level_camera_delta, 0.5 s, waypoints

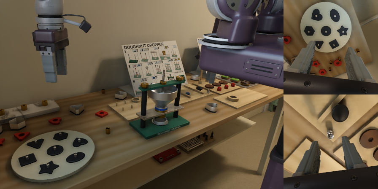R 407 388 1187, 0 100 0, -1 0 100, 44. L -232 189 587, 0 100 0, -6 0 -100, 60. Base. Camera 480, 1 38 92, 100 -3 0

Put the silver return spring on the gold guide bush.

R499539499500500500488 L500500500 B500500500
